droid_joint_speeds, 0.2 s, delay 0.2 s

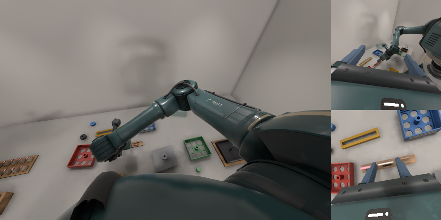R joints 76 3 -107 98 -137 89 117, 433 36 44, 54 -12 -83, -23 -97 0, 52. L joints -9 42 47 115 -46 90 -53, 318 331 331, 32 -94 -7, -95 -32 -7, 110. Torso joints 384. Base. Head -25 45. Camera 103 -34 534, 64 -30 -71, -42 -91 0

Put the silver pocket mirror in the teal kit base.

[0.00, 0.00, 0.00, -0.01, 0.00, 0.00, 0.00, 0.64, 0.00, 0.00, 0.00, 0.00, 0.00, 0.00, 0.00, 0.00, 0.000, 0.000, 0.000, 0.00, 0.00, 0.00]
